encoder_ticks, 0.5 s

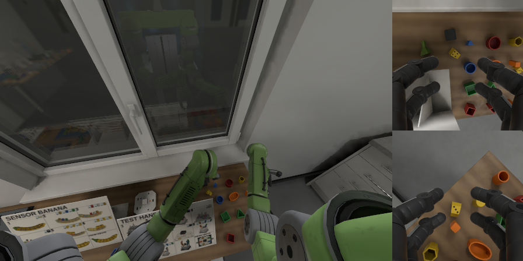R joints 20 -22 62 56 96 142 -47, 342 -415 183, -39 -34 -86, -78 61 12, 32, tips 18 -24 147, 18 24 147, -18 25 146, -18 -24 147. L joints -45 -25 70 73 129 130 -91, 393 -91 284, 22 -13 -97, 3 -99 14, 47, tips 19 32 147, 18 -31 147, -18 -31 147, -18 32 147. Torso joints 836. Base. Camera 112 -10 923, 68 -7 -73, -10 -100 0
2279,1802,2753,2689,3135,3669,1517,32,18,-24,147,18,24,147,-18,25,146,-18,-24,147,1539,1768,2844,2874,3519,3528,1014,47,19,32,147,18,-31,147,-18,-31,147,-18,32,147,836,0,0,2048

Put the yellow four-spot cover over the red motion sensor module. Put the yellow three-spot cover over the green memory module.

2219,1966,2476,2618,3149,3559,1876,32,18,-24,147,18,24,147,-18,24,146,-18,-24,146,1558,1980,2658,2592,3657,3427,754,46,19,32,147,18,-31,147,-18,-32,147,-18,32,147,836,0,0,2048
